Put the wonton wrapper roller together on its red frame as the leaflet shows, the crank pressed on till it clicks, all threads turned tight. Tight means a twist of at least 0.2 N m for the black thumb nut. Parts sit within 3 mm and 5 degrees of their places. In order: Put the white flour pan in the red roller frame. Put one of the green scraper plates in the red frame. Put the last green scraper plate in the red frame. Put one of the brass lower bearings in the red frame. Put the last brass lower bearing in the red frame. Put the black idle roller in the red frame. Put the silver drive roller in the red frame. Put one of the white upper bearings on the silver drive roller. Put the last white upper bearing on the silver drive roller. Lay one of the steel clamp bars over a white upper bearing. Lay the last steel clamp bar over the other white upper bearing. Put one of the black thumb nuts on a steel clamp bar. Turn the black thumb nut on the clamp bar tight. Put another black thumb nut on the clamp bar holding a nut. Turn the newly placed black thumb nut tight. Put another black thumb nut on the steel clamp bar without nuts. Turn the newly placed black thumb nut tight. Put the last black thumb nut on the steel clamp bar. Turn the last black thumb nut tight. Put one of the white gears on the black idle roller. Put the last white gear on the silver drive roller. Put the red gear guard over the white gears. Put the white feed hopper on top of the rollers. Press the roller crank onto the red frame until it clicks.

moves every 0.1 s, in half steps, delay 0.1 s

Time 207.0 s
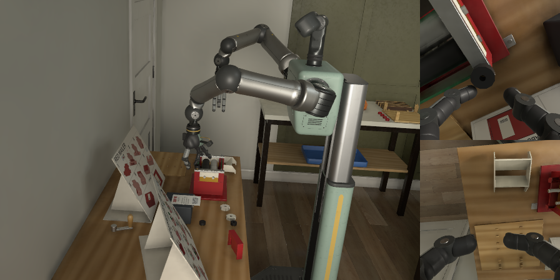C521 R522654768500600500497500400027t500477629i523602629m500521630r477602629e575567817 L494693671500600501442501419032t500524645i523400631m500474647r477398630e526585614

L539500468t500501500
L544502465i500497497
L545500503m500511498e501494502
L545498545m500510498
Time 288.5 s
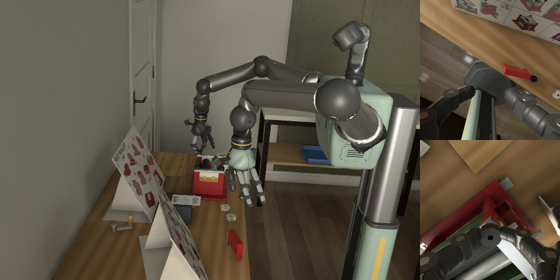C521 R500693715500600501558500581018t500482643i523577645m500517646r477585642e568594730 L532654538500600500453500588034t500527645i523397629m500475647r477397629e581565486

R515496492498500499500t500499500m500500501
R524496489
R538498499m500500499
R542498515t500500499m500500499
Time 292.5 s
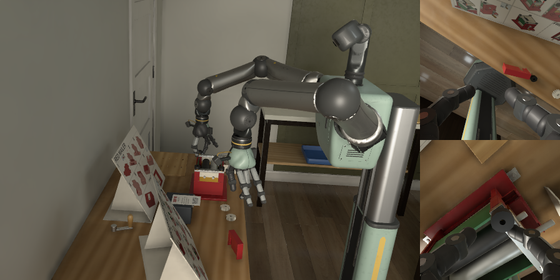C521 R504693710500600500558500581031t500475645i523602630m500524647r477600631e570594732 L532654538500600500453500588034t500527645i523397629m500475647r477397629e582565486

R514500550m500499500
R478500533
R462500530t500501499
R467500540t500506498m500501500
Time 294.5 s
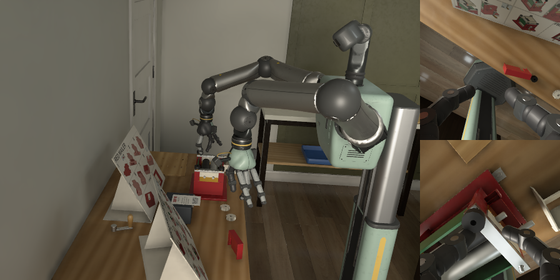C521 R503693717500600499557501582036t500468646i523602630m500522646r477600631e572595733 L532654537500600500453500588034t500527645i523397629m500475647r477397629e582565486

R462500535
R461502497t500509498e462500461
R461500455t500508498e454496451
R488496448t500503499e476498474
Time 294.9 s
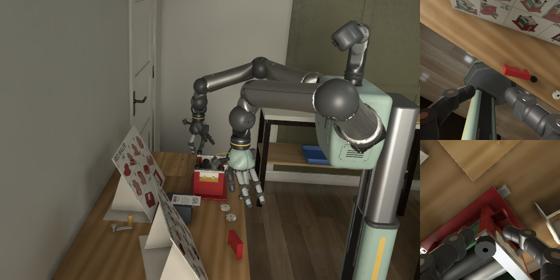C521 R495694716500600499558500581030t500475645i523602630m500523646r477600631e564595726 L531654538500600500453500588034t500527645i523397629m500475647r477397629e581565486

R527496466t500500501
R543498469t500499500m500499500
R543498467t500499500m500493499
R545496503m500490498
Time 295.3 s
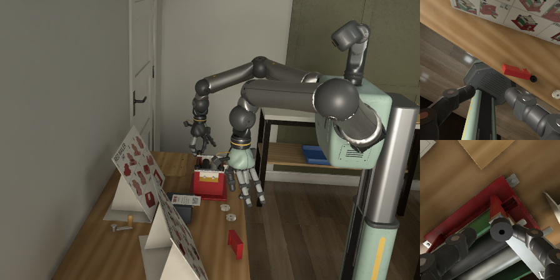C521 R502694710500600500558500581035t500475645i523602630m500528647r477600631e568594730 L532654538500600500453500588034t500527645i523397629m500475647r477397629e582565486

R545498545m500492498
R514500550m500498500
R478500533m500501500
R462500530t500501500m500502501
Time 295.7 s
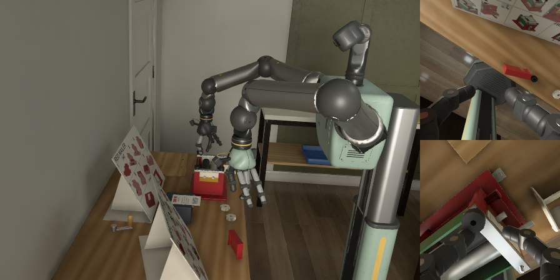C521 R504693716500600499557501582035t500469646i523602630m500522646r477600631e571595733 L532654538500600500453500588034t500527645i523397629m500475647r477397629e582565486

R462500535t500506499
R461502497t500509499
R462500453t500508499
R492496450t500503500
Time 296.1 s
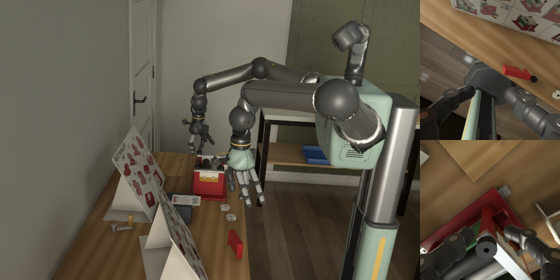C521 R495694714500600499558500581030t500476645i523602630m500524647r477601631e564595726 L531654538500600500453500588034t500527645i523397629m500475647r477397629e581565486

R526494464t500500499
R541498468t500499500
R541498468m500492498
R544496505m500489497
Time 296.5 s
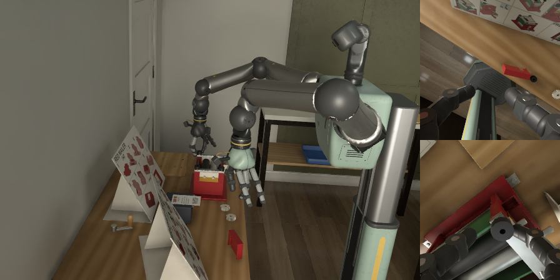C521 R502694709500600500558500581035t500475645i523602630m500529648r477601631e568595730 L532654538500600500453500588034t500527645i523397629m500475647r477397629e582565486

R544498547m500491498
R516500551m500498500
R479500533m500501501
R464500531
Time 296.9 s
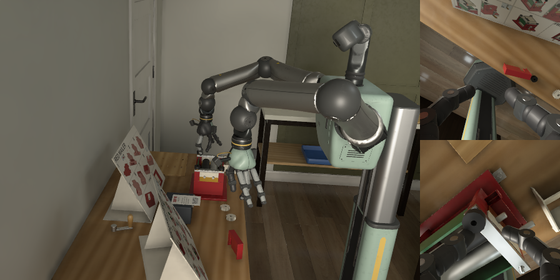C521 R505693716500600499557501582035t500469646i523602630m500522646r477601631e572595733 L532654538500600500453500588034t500527645i523397629m500475647r477397629e582565486

R463502533t500506499
R459502498t500509498e458500458
R459498456t500509498e451498448
R490496449t500503499
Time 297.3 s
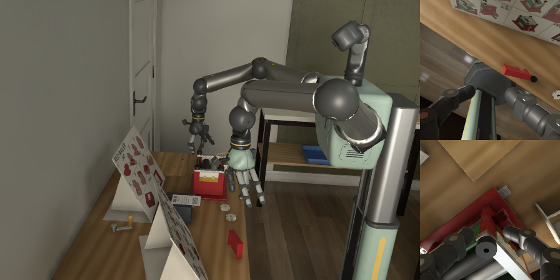C521 R495694716500600499558500581030t500475645i523602630m500523647r477601631e564595726 L531654538500600500453500588034t500527645i523397629m500475647r477397629e581565486

R527496464t500500501
R543496469t500499501
R543498467
R544498505m500489498
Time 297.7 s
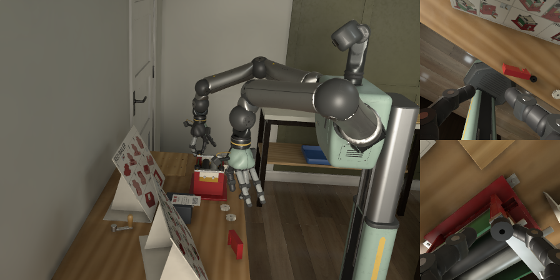C521 R502694710500600500558500581036t500475645i523602630m500529648r477601631e568595730 L532654538500600500453500588034t500527645i523397629m500475647r477397629e582565486

R544498547
R515500548m500498500
R479500533m500501500
R462500530t500501499
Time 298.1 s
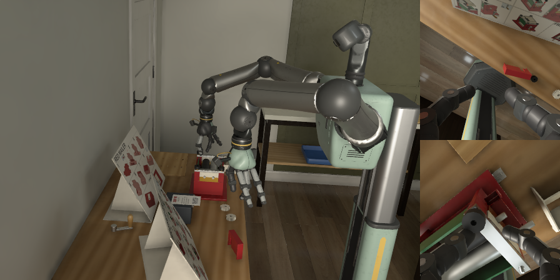C521 R505694716500600499557501582035t500470646i523602630m500522647r477601631e571595733 L532654538500600500453500588034t500527645i523397629m500475647r477397629e582565486

R465502540t500506498
R484502531t500509498
Rt500509498
hold
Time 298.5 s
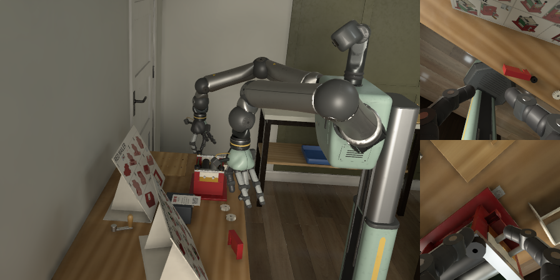C521 R500694722500600499558500581030t500475645i523602630m500523647r477601631e569595731 L531654538500600500453500588034t500527645i523397629m500475647r477397629e581565486

Rt500505499
R498496491t500503499
R477498464
R463498437
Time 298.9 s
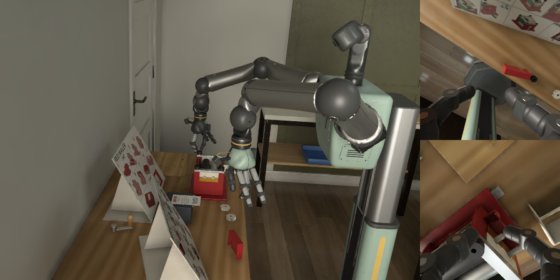C521 R496694717500600499558500581027t500478644i523602630m500523647r477601631e567596729 L532654538500600500453500588034t500527645i523397629m500475647r477397629e581565486

R488498444t500499500
R527498466t500497501
R544498472
R541498467t500497501m500491499
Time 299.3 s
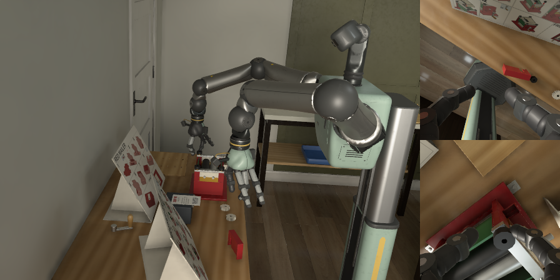C521 R499694711500600500558500581038t500477644i523602630m500532648r477601631e567595729 L531654538501600500453500588034t500527645i523397629m500475647r477397629e581565486

R519494499m500488498
R500496535m500490498
R493498536m500493498
hold
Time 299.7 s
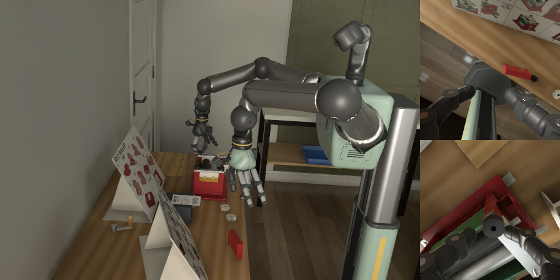C521 R501694714500600500558500581028t500475645i523602630m500521646r477601631e568596730 L532654537500600500453500588034t500527645i523397629m500475647r477397629e582565486

Rm500499500
Rm500501500
Rm500502501
Rm500503501
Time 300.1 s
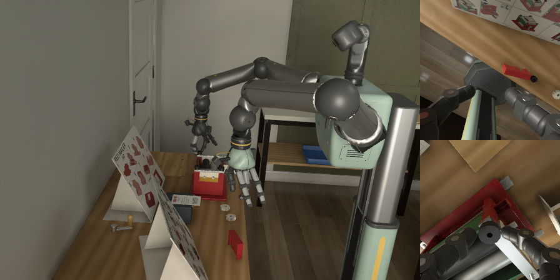C521 R501694715500600500558500581028t500475645i523602630m500521646r477601630e569595731 L532654538500600500453500588034t500527645i523397629m500475647r477397629e581565486

hold
hold
R504498499
hold
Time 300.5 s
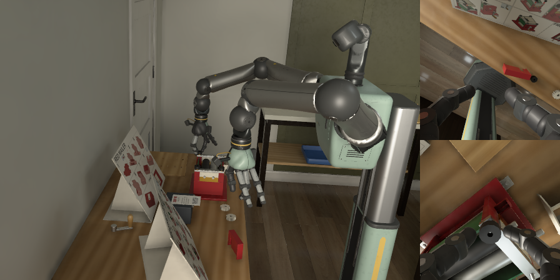C521 R501694715500600500558500581030t500475645i523602630m500523647r477601630e569595731 L532654538500600500453500588034t500527645i523397629m500475647r477397629e581565486

hold
hold
R502498501500506500500t500503500m500496500r500501499
R502500501500510500500t500507500m500493500
R502500501500512500500t500510500m500490500
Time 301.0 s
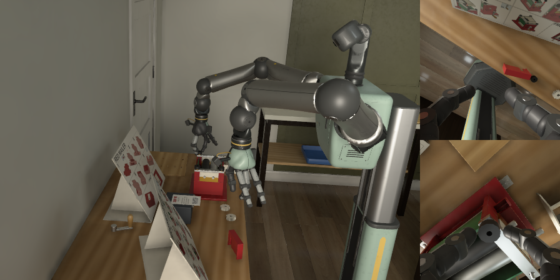C521 R501693715500600500560500580027t500476645i523602630m500521647r477601631e569596731 L532654538500600500453500588034t500527645i523397629m500475647r477397629e581565486

R502500501500518500500t500505500m500495500r500502498
R502500501502530501500t500506498m500489496r500501499
R502500501502544501500t500520490i500495504m500468482r500499501e497500497
R502500501500568500500t500533481i500494505m500453466r500496503
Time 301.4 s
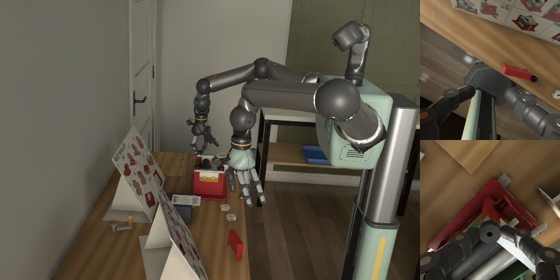C521 R501694715500600500577500563019t500480645i523601630m500517647r477600632e569596731 L532654538500600500453500588034t500527645i523397629m500475647r477397629e581565486

R500500500500590500500t500536478i500494505m500451462r500494505
R500498500500600500500t500536478i500494505m500450462r500493505
R502498501499604502500i500493505r500494505e497502497
R501498502499602502500t500535479i500493505r500494504
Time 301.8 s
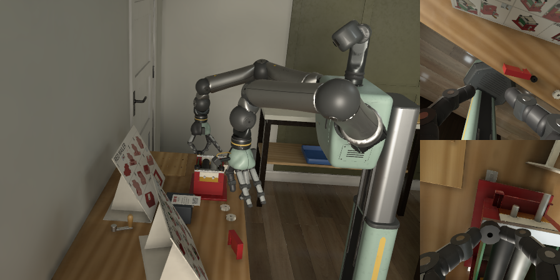C521 R501694715500600500600500497017t500482644i523593637m500517646r477592638e569598731 L532654538500600500453500588034t500527645i523397629m500475647r477397629e581565486

R501498502500604500500i500493504r500494504e495494494
R502498501500604500500i500493504
R502498499500478500500i500493504r500496502e495506496
Ri500493504
